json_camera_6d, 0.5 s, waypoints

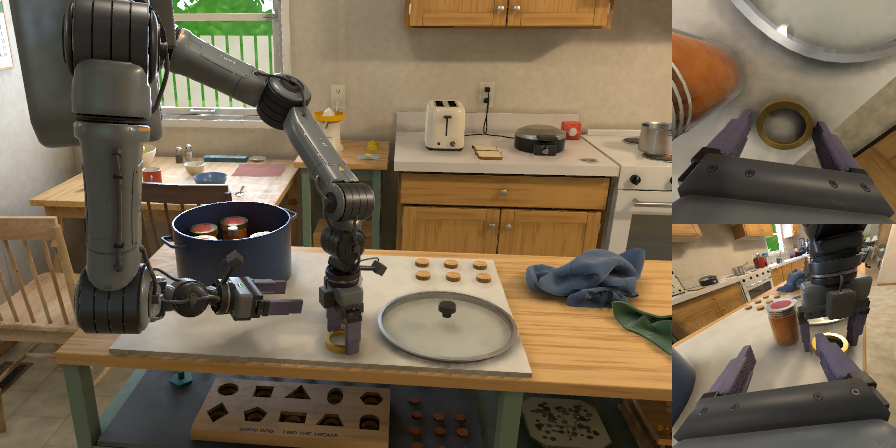R -100 151 1240, 89 5 46, 42 31 -85, 85. L 14 229 1221, 0 94 34, 38 32 -87, 85. Base. Camera 665, 0 -94 -34
{"right": {"position": [-0.100, 0.151, 1.240], "rotation": [0.183, -0.949, -0.258, 0.421, 0.313, -0.851], "gripper": 0.085}, "left": {"position": [0.014, 0.229, 1.221], "rotation": [0.927, -0.129, 0.352, 0.375, 0.315, -0.872], "gripper": 0.085}, "base": [0.000, 0.000, 0.000]}

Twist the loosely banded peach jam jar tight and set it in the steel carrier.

{"right": {"position": [-0.100, 0.150, 1.240], "rotation": [0.183, -0.949, -0.258, 0.421, 0.313, -0.852], "gripper": 0.085}, "left": {"position": [0.014, 0.233, 1.222], "rotation": [0.927, -0.129, 0.352, 0.375, 0.315, -0.872], "gripper": 0.063}, "base": [0.000, 0.000, 0.000]}
